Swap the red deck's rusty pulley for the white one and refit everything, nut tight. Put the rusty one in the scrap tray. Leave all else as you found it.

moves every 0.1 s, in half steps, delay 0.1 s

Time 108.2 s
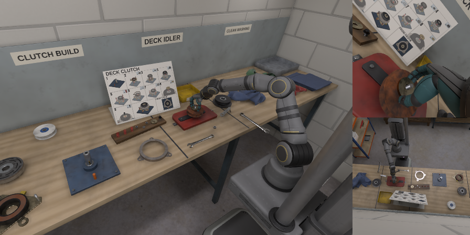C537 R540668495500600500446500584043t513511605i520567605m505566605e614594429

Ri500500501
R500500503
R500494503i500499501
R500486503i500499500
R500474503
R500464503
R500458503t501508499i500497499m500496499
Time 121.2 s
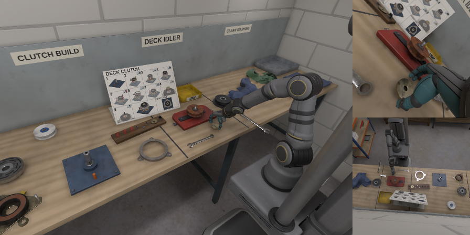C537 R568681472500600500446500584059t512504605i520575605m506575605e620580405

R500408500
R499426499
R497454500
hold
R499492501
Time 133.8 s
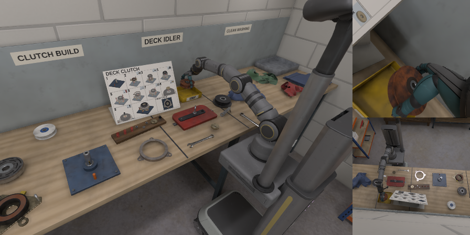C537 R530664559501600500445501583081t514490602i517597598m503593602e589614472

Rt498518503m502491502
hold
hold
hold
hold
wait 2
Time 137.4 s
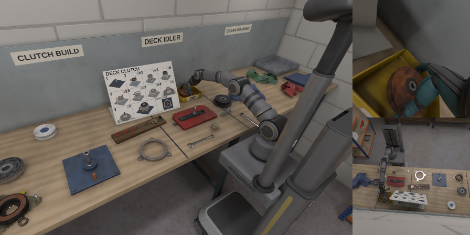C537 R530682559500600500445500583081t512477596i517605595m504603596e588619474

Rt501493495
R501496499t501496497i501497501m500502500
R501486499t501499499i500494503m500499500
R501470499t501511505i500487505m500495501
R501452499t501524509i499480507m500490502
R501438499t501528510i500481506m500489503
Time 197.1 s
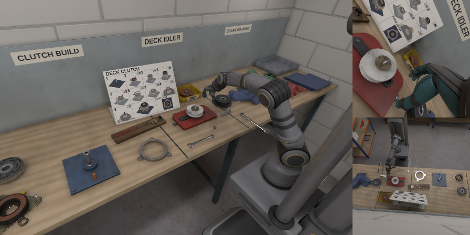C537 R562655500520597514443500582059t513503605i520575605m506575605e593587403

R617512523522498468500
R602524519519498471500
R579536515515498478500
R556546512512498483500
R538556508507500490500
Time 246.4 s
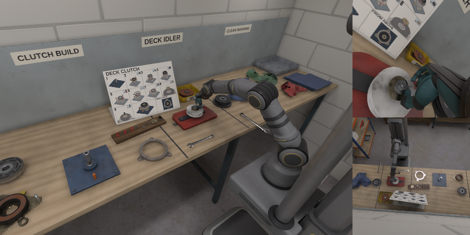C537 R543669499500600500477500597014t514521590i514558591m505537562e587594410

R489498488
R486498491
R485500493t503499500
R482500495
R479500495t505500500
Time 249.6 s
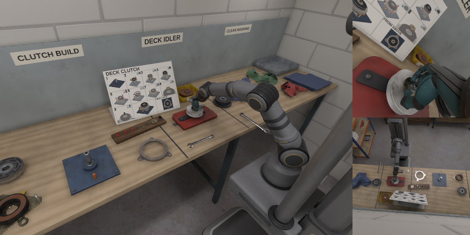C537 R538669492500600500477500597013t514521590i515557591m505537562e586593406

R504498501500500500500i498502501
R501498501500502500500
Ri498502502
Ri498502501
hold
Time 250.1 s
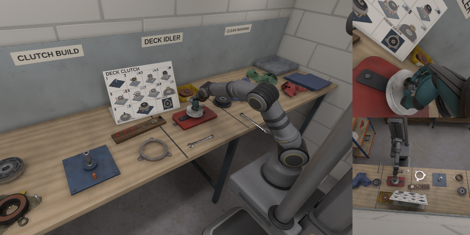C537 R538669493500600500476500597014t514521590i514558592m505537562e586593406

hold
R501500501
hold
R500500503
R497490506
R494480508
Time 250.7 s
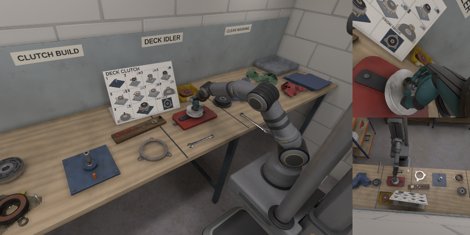C537 R538669493500600500477500597014t514521590i514559592m505537562e586593406

R504464510
R517454512i500499499
R531454515
R538460516
R529474513
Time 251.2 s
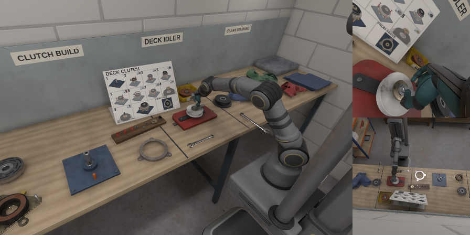C537 R541661495500600500477500597014t514521590i514558591m505537562e588591406

R518486507
hold
hold
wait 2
Rt500498503i500503504m500500503
Rt500491510i500512511m499502516
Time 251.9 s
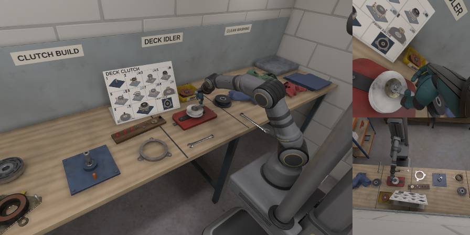C537 R544659496500600500477500597014t514521590i514558591m505537562e591589407

Rt500479514i501523513m498518534
Rt500473510i503526508m498540539
Rt500477503i504516502m499549525
Rt499488499i503508499m500535509
Rm500519500
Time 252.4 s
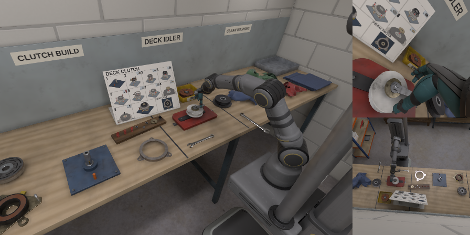C537 R544659496500600500477500597078t514492604i517587605m503578606e591589407

hold
Rt499499500m500503500
hold
Rt500505501i500495501m500498500
R523500500493508501500t500512501i500490501m500492500
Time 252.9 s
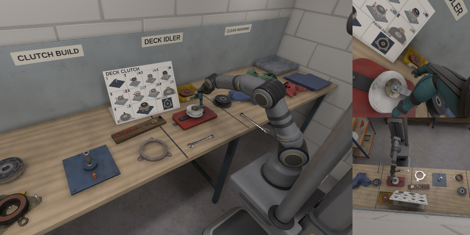C537 R544659496500600500477500597081t513489603i518589604m503589605e591589407

R551502495486514505500t500513501i500485501m500488500
R589504492477526508500i500488500m500488500
R616506488470532512500t500506499i500488500m500488500
R633508485463538514500t500504498i500488500m500488500
R642510483462540515500t500508499i500488500m500488500
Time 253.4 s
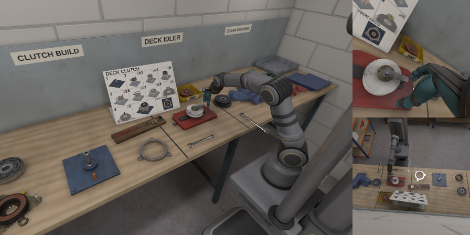C537 R555660495495599490488509599057t513504605i518572605m503575605e596586407

R645510483460540513500t500511500i500495500m500488500
R647512483460540513500t500512500i500495500m500495500
R647512483459540515500t500509500m500495500
R647512483460542516500t500506499i500492499m500497499
R646510481462542515500t500499500i500499500m500499500
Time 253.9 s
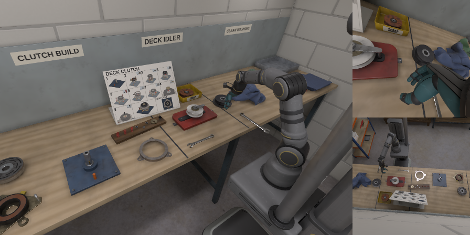C537 R587662490477591465516539591029t513518604i518559605m503560605e607582409

R646510481460542513500t500501500i500498500m500499500
R647512480460540513500t501515497i500492498m500495499
R647514480459540515500t500502500i500501500m500499500
R649512481462540515500
R647512480462540515500
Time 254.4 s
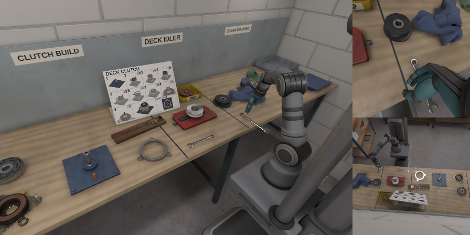C537 R617664485455575451534565568018t513525603i518554605m503557605e614584416

R645512480462540515500
R643514478462542515500
R626518481463540516500
R602524482467538518500
R568530487474536519500
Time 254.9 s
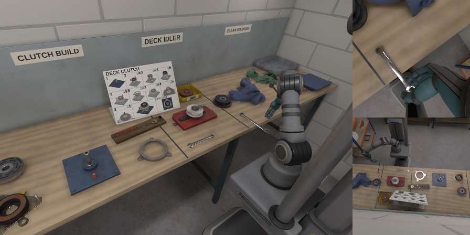C537 R645666481433555450541584537025t513521604i518558605m503558605e623592431

R541534491478536521500
R521538493483536522500e532540530
R507542496485536522500
R501546496487536524500
R496546496487538524500
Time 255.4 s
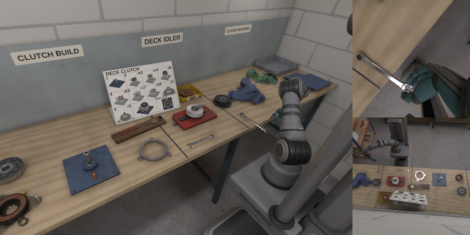C537 R652672480416538462534593516025t513521604i518558605m503558605e632602439

R496548496485538525500
R496546496485538525500
R496544496487534524500
R496536496490530521500
R497526497494520514500
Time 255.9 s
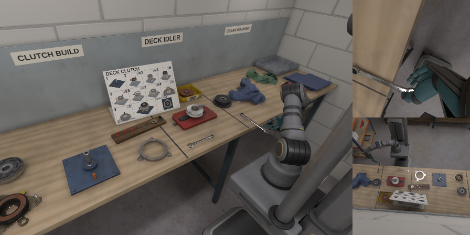C537 R651681479403519483519598499025t513521604i518558605m503558605e638608442

hold
hold
R499500501500502500500
hold
hold
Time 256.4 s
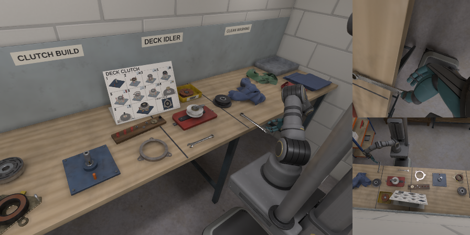C537 R650684479401512492513599495025t513521604i518558605m503558605e640610443

R483502500
R468504498
R453506498500498500500
R448508498
R451508498
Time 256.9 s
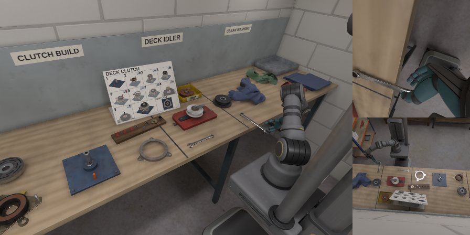C537 R646685479401512492513599495025t513521604i518558605m503558605e638609443

R458506496
R473504498
hold
hold
hold
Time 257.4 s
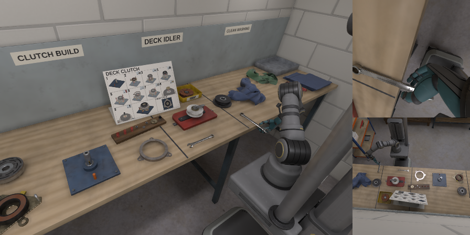C537 R639686479401512491513599495025t513521604i518558605m503558605e634606442

hold
hold
R499498501
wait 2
Rt500504500i500495500m500495500
hold
Ri500495500m500495500
Rt500503500i500495500m500495500
Rt500503500i500495500m500495500
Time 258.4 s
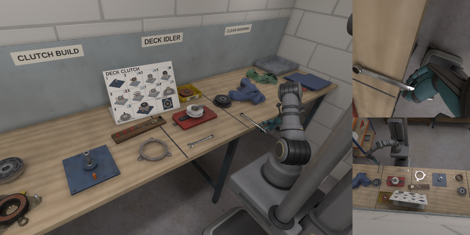C537 R639686479401512491513599495016t513524604i518553605m503553605e634606442

Rt500503500i500495500m500495500
Rt500504500i500495500m500495500
Rt500504500i500495500m500495500
Rt500504501i500494500m500500499
Rt500504500m500501499
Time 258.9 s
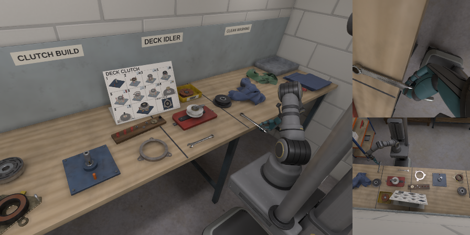C537 R639686479401512491513599495005t513529604i518546606m503547606e634606442

Ri500498499
Rt501509497i499491497m500495499
Rt502518492i499485493m501491497
Rt503526487i498482490m501490496
Ri500482490
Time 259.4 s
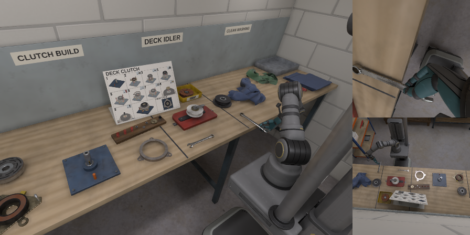C537 R639686479401512491513599495000t512531604i515543606m504545605e634606442

Rt504526488i501481491
Rt504525488m500491496
hold
hold
R499484499
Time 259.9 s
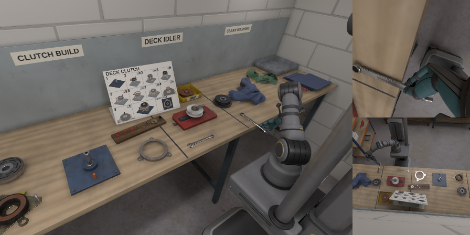C537 R639686479401512491513599495000t513532604i518543606m504545605e634606442

R499466499501500501500
R499440499507500504500
R500420500510500507500
R500402500515500510500
R500394500517500512500e495454460
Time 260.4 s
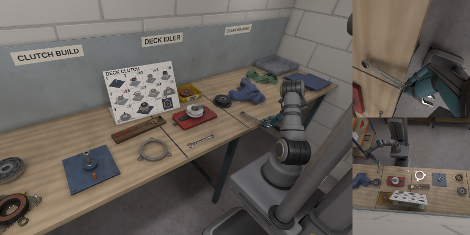C537 R638676479401510491510599499000t514532604i518544606m504544605e633602439

R500390500517500512500
R499394501515498513500
R499408501514500512500
R500428500511500509500
R500456500
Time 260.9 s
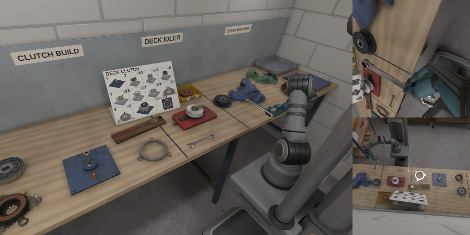C537 R638657479400504492503600509000t514532604i518544606m504543605e633593431

hold
hold
hold
hold
R475500502500494500500
R446500505500486500500
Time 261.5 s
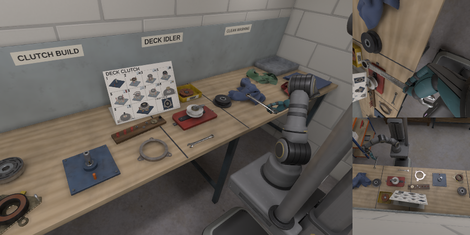C537 R638651479400502492501599512000t514532604i518544606m504543605e633591428

R411500508500478500500
R387500509501472499500
R373500512500470497500t501525487m500493496
R365500510500468497500
R364500512500468497500
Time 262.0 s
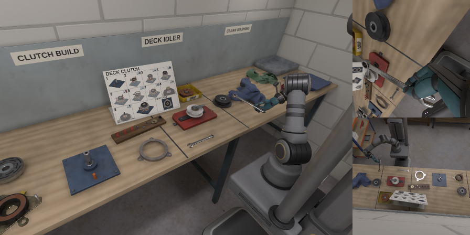C537 R619652480403503476500599512000t514532604i518544606m503543605e627590427

R363500510500466497500
R361502512499466499500
R361502512499468499500
R363502510499468499500
R370502509501470499500t500525488
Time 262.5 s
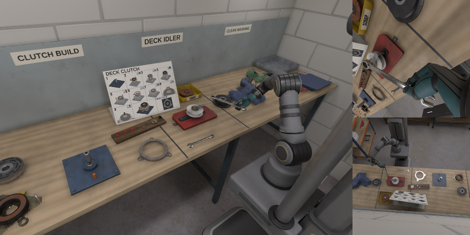C537 R591652481412505453500599511000t514532604i518544606m503543604e618591428

R392510507501474499500
R421520507500482500500
R452532505500490500500
R475536502e480522517
R489528500500498500500
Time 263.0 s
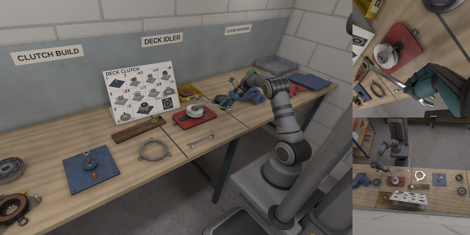C537 R572656482420506440499599511000t514532604i518544606m503543604e611597433

R497514500
hold
hold
hold
R503514503
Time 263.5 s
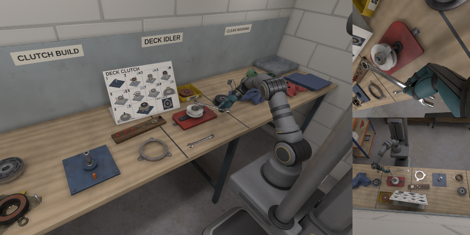C537 R571659482420506440499599511000t514532604i518544606m503543604e609598434

R506528503
R506534503499500499500
R504528501497500497500
R501520501496500496500
R501516501496500496500
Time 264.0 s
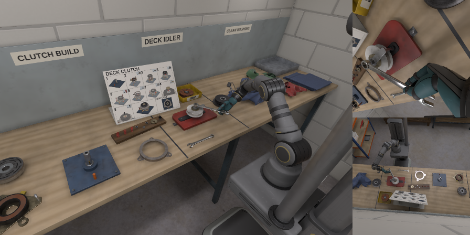C537 R572664483420506440500599510000t514532604i518544606m503543604e609600435

hold
R500504500
hold
Rt500525488i498480490
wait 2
R499494501496500490500
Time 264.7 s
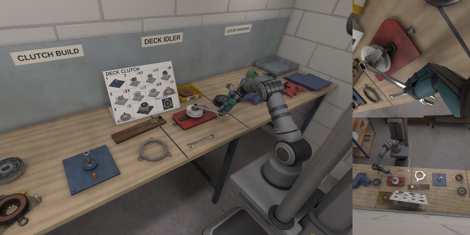C537 R572665483421506440502600508000t513532604i517544606m503544605e608602436

R499486501492500483500
R496480504488498473500
R496476504485498467500
R493474504485498464500
R493474504484498466500
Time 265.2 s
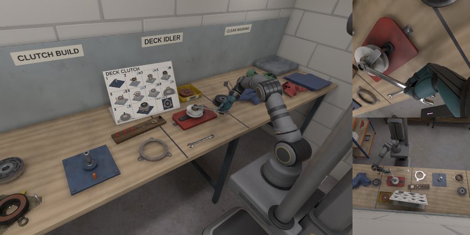C537 R572663483423514438517599502000t512532604i517544606m503544605e606602436

R493478504486498471500
R494484503490498479500
R497490500493500487500
R500494500497500494500t502523489m502490495
R501500499500500500500
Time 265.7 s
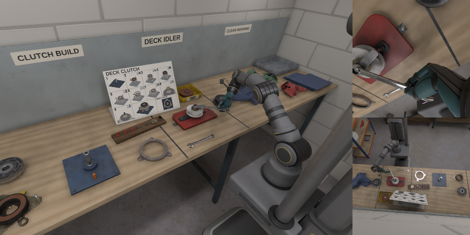C537 R571660484426522436534594494000t511533604i517544606m503546605e604605437

R504506499503500506500
R501512499505500511500
R501518499505500514500
R500520500505500514500
R500518500504500513500
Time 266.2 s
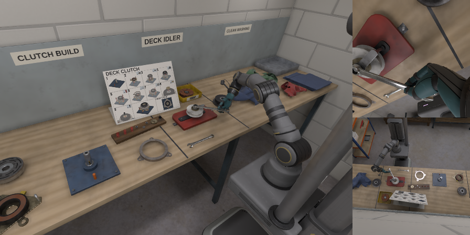C537 R572661483425521437530595496000t512532604i517543606m506545605e604604437

R499516501505500511500
R499514501504500510500t503523489
R500512500
R500508500501500504500
R500504500504500507500
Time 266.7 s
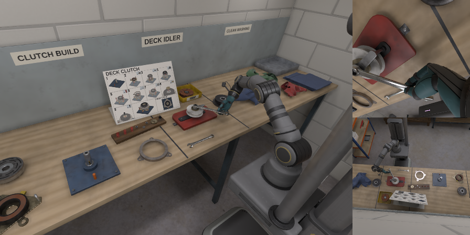C537 R572665483424516437522598499000t512532604i517543606m506545605e605604437

R500502500505500511500t504523489m498489494
R500502500507500516500
R499504501507500516500
R500504500504500513500t504524489m502491495
hold
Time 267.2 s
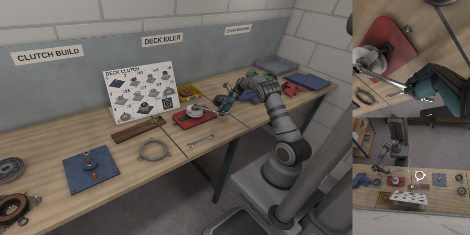C537 R572666483423512438513599503000t512532604i517543606m501544605e606604437

hold
hold
R501500504500496497500
R501502507501494496500
R503504509
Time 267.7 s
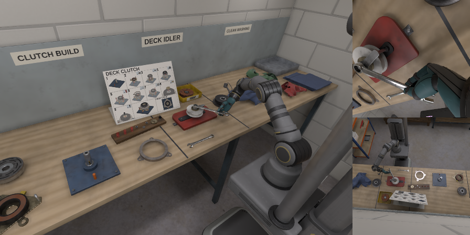C537 R572666484423511437512599504000t512532604i517543606m502545605e607604438

R501502507
R499500504500498500500
hold
R499500499
hold
